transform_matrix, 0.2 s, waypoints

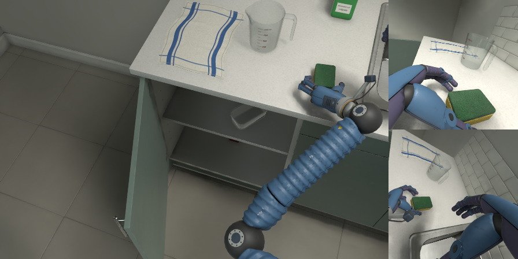R 775 -243 634, 0 0 -100, 100 0 0, 116, tips 15 -27 139, 23 111 142, 6 111 142, -11 111 137. L 912 -141 417, 68 -51 -53, -60 -80 0, 87, tips 15 11 144, 24 -91 142, 6 -91 142, -9 -31 71. Camera 307 515 1449, 51 -17 -84, -41 -91 -6
right matrix: -0.001 1.000 -0.003 0.775 1.000 0.001 0.000 -0.243 0.000 -0.003 -1.000 0.634; gripper: 0.116; thumb: 0.015 -0.027 0.139; index: 0.023 0.111 0.142; middle: 0.006 0.111 0.142; ring: -0.011 0.111 0.137
left matrix: 0.417 -0.605 0.679 0.912 -0.320 -0.796 -0.513 -0.141 0.851 -0.003 -0.525 0.417; gripper: 0.087; thumb: 0.015 0.011 0.144; index: 0.024 -0.091 0.142; middle: 0.006 -0.091 0.142; ring: -0.009 -0.031 0.071

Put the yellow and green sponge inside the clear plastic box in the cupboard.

right matrix: -0.001 1.000 -0.002 0.774 1.000 0.001 -0.001 -0.243 -0.001 -0.002 -1.000 0.633
left matrix: 0.417 -0.605 0.678 0.914 -0.320 -0.796 -0.513 -0.143 0.851 -0.003 -0.526 0.410; gripper: 0.079; thumb: 0.015 0.001 0.146; index: 0.023 -0.088 0.142; middle: 0.006 -0.087 0.142; ring: -0.009 -0.032 0.069
